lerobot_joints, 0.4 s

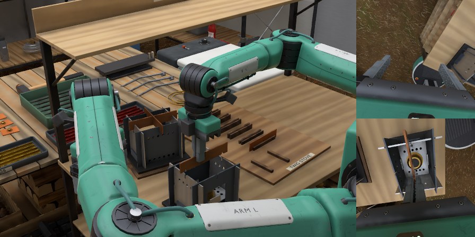R joints 97 10 -87 95 -83 93 11, 523 67 169, 0 1 -100, -96 28 0, 2. L joints 111 58 -99 99 -78 97 -138, 579 349 226, 0 0 -100, 0 -100 0, 110. Torso joints 528. Base. Camera -44 914 820, 53 -71 -47, -81 -59 -2
{"right_j1.pos": 96.6, "right_j2.pos": 10.3, "right_j3.pos": -87.0, "right_j4.pos": 94.6, "right_j5.pos": -83.4, "right_j6.pos": 93.1, "right_j7.pos": 11.0, "right_grip.pos": 2, "left_j1.pos": 110.7, "left_j2.pos": 57.5, "left_j3.pos": -98.6, "left_j4.pos": 99.2, "left_j5.pos": -77.6, "left_j6.pos": 96.9, "left_j7.pos": -138.3, "left_grip.pos": 100, "t1.pos": 527.7, "forward.pos": 0.0, "left.pos": 0.0, "turn_left.pos": 0.0}

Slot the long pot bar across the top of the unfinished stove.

{"right_j1.pos": 95.2, "right_j2.pos": 10.2, "right_j3.pos": -88.1, "right_j4.pos": 95.0, "right_j5.pos": -84.7, "right_j6.pos": 91.9, "right_j7.pos": 11.8, "right_grip.pos": 0, "left_j1.pos": 110.7, "left_j2.pos": 57.5, "left_j3.pos": -98.6, "left_j4.pos": 99.2, "left_j5.pos": -77.6, "left_j6.pos": 96.9, "left_j7.pos": -138.3, "left_grip.pos": 100, "t1.pos": 527.7, "forward.pos": 0.0, "left.pos": 0.1, "turn_left.pos": 0.0}
